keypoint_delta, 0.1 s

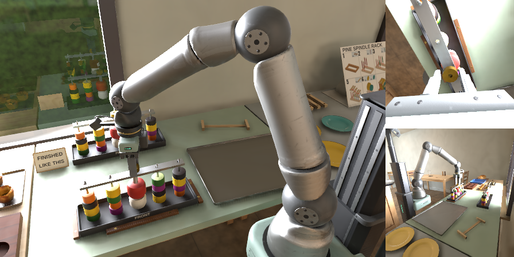R -163 554 667, 0 100 0, -7 0 100, 39. Base. Camera 718, 0 53 85, 100 -1 0

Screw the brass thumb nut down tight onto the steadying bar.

R500500500512500503488500498 B500500500
